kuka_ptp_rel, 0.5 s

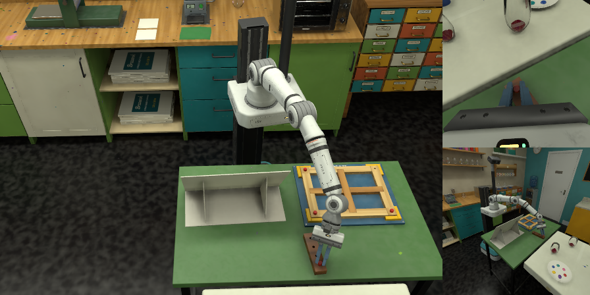R joints -7 77 45 -46 35 -106, 908 4 54, 53 -36 -77, -56 -83 0, 14. Torso joints 610. Base. Camera 1663 -516 1470, -70 14 -70, 20 98 -1

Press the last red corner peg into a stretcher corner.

PTP_REL {A1 -3.96, A2 -12.19, A3 19.54, A4 -8.13, A5 -4.38, A6 9.91}
GRIP(0.4)
